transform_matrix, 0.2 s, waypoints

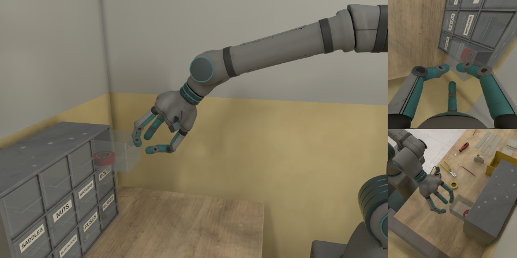R 606 -97 266, 67 0 -74, 72 -26 64, 37, tips 0 -19 178, 19 11 178, -39 22 179. Camera 292 640 578, 22 -92 -33, -97 -23 -1
matrix: 0.191 0.719 0.668 0.606 0.966 -0.259 0.003 -0.097 0.175 0.645 -0.744 0.266; gripper: 0.037; thumb: 0.000 -0.019 0.178; index: 0.019 0.011 0.178; middle: -0.039 0.022 0.179

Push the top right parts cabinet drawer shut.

matrix: 0.190 0.717 0.671 0.642 0.966 -0.259 0.003 -0.097 0.176 0.647 -0.742 0.265; gripper: 0.038; index: 0.019 0.012 0.179; middle: -0.039 0.023 0.179
